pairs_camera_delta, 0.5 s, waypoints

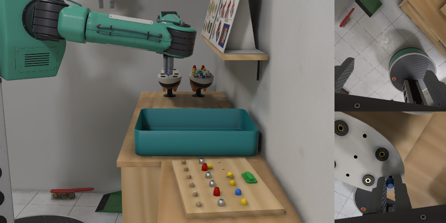R 5 -165 1716, 0 97 24, 62 19 -76, 13. L -299 -518 2033, 0 97 24, 55 20 -81, 110. Base. Camera 431, 0 -97 -24

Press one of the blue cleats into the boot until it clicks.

R: position x=+1 y=+22 z=+6 rotation rx=-0.1 ry=+0.4 rz=-0.1 grip=-13 | L: position x=+0 y=+0 z=+0 rotation rx=+0.1 ry=+0.0 rz=+0.0 | base forward=+0 left=+0 turn_left=+0.0
